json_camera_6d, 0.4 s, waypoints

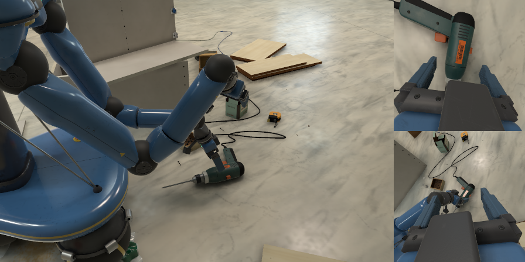R 107 -109 983, 22 20 95, 88 38 -28, 88. L 80 127 1282, 39 76 52, 31 43 -85, 94. Camera 921, -4 -83 -56
{"right": {"position": [0.107, -0.109, 0.983], "rotation": [0.417, -0.904, 0.098, 0.882, 0.376, -0.285], "gripper": 0.088}, "left": {"position": [0.080, 0.127, 1.282], "rotation": [0.868, -0.492, 0.069, 0.309, 0.426, -0.851], "gripper": 0.094}}

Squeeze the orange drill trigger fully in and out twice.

{"right": {"position": [0.107, -0.109, 0.983], "rotation": [0.417, -0.904, 0.098, 0.882, 0.376, -0.285], "gripper": 0.088}, "left": {"position": [0.094, 0.189, 1.322], "rotation": [0.868, -0.492, 0.069, 0.309, 0.426, -0.851], "gripper": 0.094}}
